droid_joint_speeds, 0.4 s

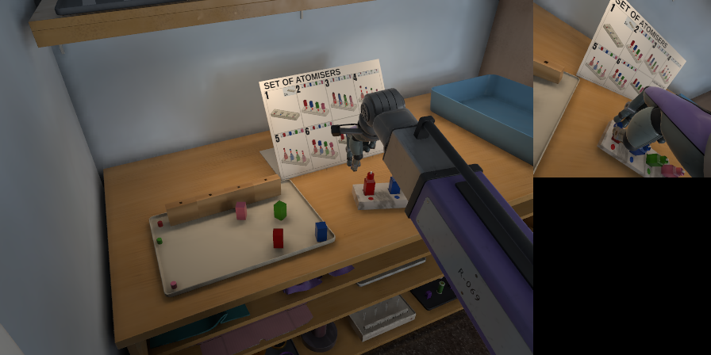R joints 30 103 92 -7 -66 12, 631 -335 947, 0 1 -100, 76 -65 0, 5, tips 15 38 122, 23 57 122, 6 58 123, -8 29 64, -17 31 56. Torso joints 522. Base. Camera 170 331 1466, 63 -52 -57, -66 -75 -5

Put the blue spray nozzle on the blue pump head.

[0.39, -0.06, 0.028, 0.26, 0.08, -0.42, 1.00, 0.001, 0.007, -0.004, 0.000, -0.006, -0.002, 0.001, -0.003, -0.002, 0.000, 0.000, 0.000, 0.001, 0.000, 0.004, 0.000, 0.000, 0.000, 0.000]
